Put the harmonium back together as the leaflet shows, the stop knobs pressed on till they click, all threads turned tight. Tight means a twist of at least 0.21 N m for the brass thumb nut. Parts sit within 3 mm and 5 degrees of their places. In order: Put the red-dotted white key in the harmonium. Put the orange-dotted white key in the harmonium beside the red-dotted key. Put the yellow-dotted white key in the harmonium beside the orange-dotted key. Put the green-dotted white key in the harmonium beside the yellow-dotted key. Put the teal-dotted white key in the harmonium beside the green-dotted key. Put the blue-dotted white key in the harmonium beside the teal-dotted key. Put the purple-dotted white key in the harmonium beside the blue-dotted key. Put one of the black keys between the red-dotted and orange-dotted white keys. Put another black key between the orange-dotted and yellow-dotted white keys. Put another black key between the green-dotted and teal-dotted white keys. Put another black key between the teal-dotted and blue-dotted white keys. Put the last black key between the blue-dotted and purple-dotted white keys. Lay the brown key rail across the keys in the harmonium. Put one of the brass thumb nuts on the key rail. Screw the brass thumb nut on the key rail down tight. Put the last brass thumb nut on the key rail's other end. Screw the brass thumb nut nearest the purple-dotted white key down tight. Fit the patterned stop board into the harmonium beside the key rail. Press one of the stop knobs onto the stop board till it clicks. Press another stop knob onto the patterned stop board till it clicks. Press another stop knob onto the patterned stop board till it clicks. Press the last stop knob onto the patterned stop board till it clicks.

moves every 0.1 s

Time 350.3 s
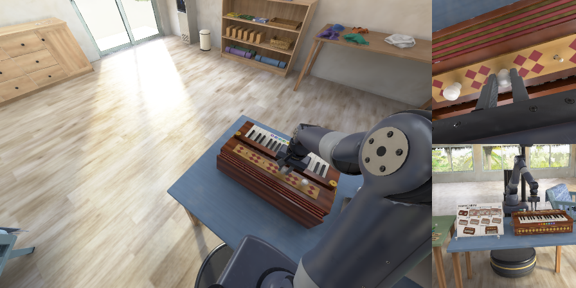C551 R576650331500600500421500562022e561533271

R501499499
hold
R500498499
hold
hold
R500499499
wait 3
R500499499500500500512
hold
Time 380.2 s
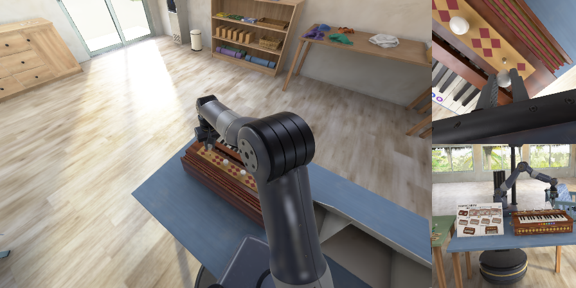C551 R495643359500600500408500462022e526548288

hold
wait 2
R500499499
hold
R500501497
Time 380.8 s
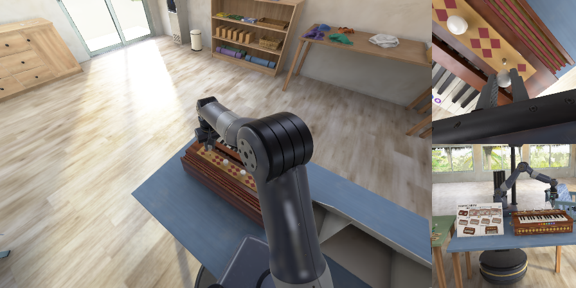C551 R495644359500600501408500462022e526548288

R501502495
R501502494
R501502494
R500502494
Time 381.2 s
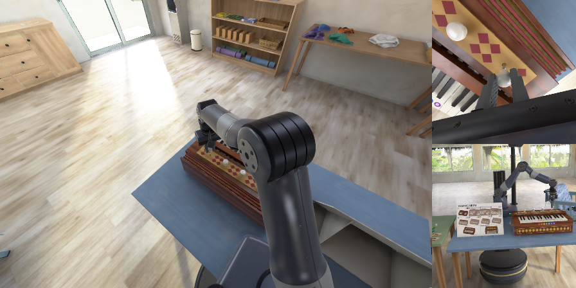C551 R495645357500600501408500462022e526547287

R500503495500499499500
R501504496
R501504498500500500500
R501504499
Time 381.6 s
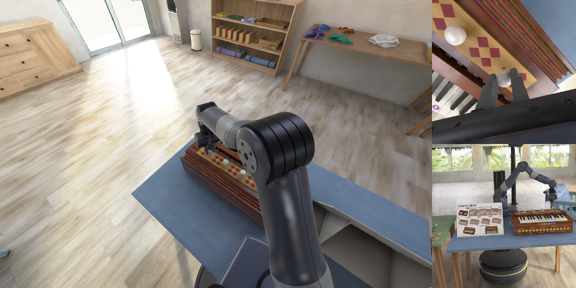C551 R495647356500600500408501461022e526547287

R500505499
R500505499
R500505499
R500505499
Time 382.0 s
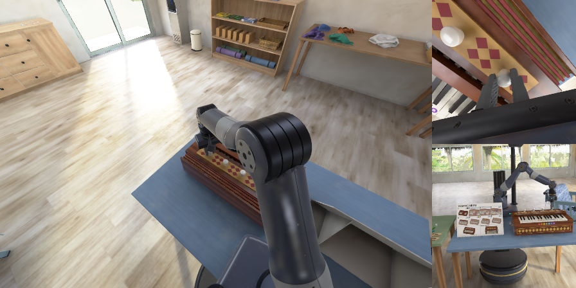C551 R495649356500600500408501461022e525548288

R500505500
R500508500
R500510500
R500510499
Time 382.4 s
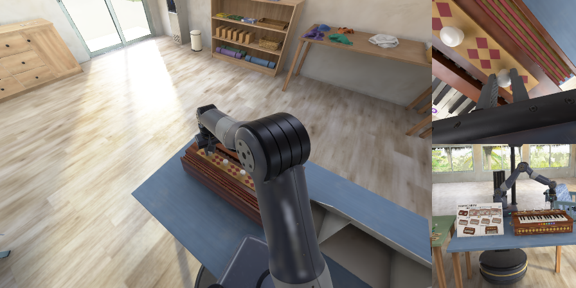C551 R495650356500600501408501461022e525549289

R500499499
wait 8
R500498499
hold
hold
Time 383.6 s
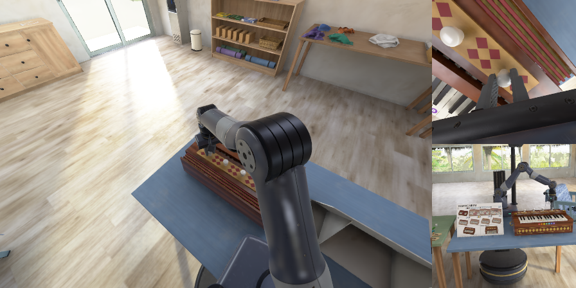C551 R496650355500600500408501461022e525548288

R500498499500500500525
hold
R500499499
hold
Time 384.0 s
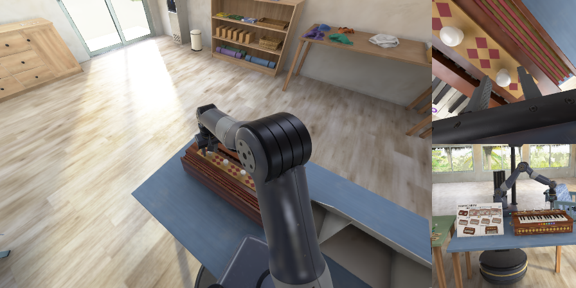C551 R495649356500600500408501461047e525548288

hold
hold
R501494499
R501485499
R502477498
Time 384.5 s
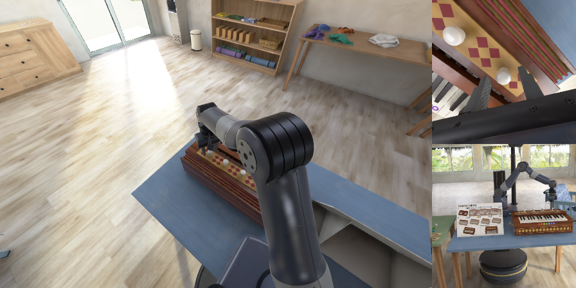C551 R495647355500600500408501461047e526547287

R505473498500502500500
R511470496500505500500
R519468493500507500500
R530466489500510500500
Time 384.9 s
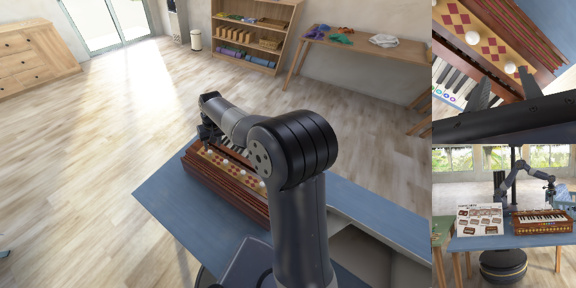C551 R500634354500600501406501467047e530542282

R542466486500513500500
R551471483500513500500
R556480482500513500500
R558488482500512500500
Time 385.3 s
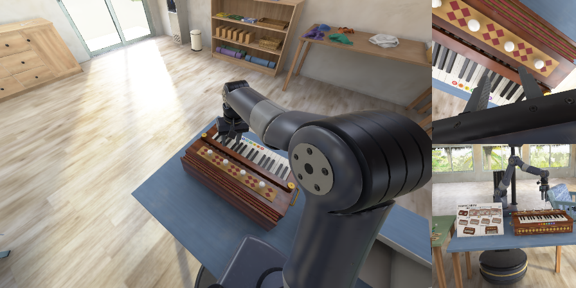C551 R520622348500600501401500486047e541532271

R557495482499511500500
R550499483499509500500
R541500487500507500500
R534500489500505500500
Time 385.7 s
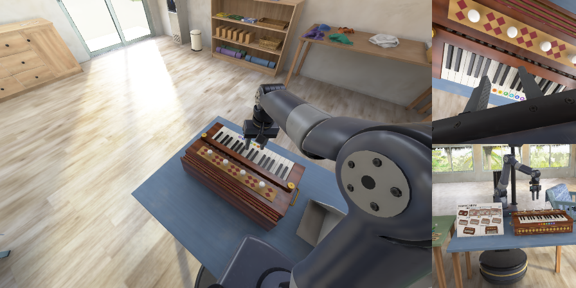C551 R542621341499600501400499500047e549528263

R529500490500504499500
R527501491500505499500
R527500491500505500500
R526500491500505500500
